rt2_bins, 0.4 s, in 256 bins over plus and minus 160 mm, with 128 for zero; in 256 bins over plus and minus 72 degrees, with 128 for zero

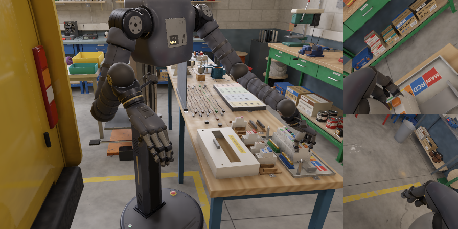R 426 -437 283, 0 0 -100, 100 0 0, 96, tips 15 -12 123, 21 106 124, 4 106 125, -13 107 122, -28 104 102. L 646 247 67, 2 1 -100, -66 -75 -2, 24, tips 15 -19 124, 15 -71 125, 7 -45 62, -10 -42 56, -22 -42 51. Base. Camera 870 -843 664, -62 67 -41, 73 68 0

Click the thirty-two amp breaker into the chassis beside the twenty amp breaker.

0 128 128 128 128 128 128 0 128 128 128 128 128 128 128 128 128 128 128 128 128 128 128 126 127 120 128 128 128 231 128 128 128 128 128 128 128 128 128 128 128 128 128 128 128 128 128 128
